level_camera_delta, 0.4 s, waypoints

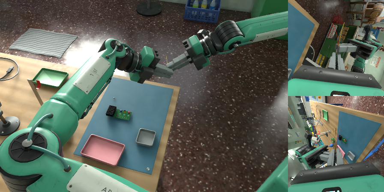R 90 544 602, -85 50 -15, 49 87 9, 5. L 79 544 571, 85 50 16, 49 -86 10, 4. Camera 722, 0 76 66, 100 0 0

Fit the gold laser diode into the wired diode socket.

R499500498500499500495 L499500504500501500496
